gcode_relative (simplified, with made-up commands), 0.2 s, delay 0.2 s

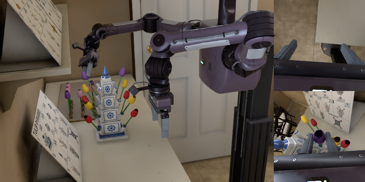R 653 -257 289, 26 78 -57, 59 -60 -55, 29. L 445 334 298, 0 0 -100, 0 -100 0, 110. Base. Camera 703 1285 852, -18 -90 -40, -98 21 -5

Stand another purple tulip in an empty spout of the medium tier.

T1 G91 G1 X0.2 Y0.6 Z-0.2 A0.1 B-0.1 C-0.1 S47.5
T2 G91 G1 X0.1 Y-0.3 Z0.1
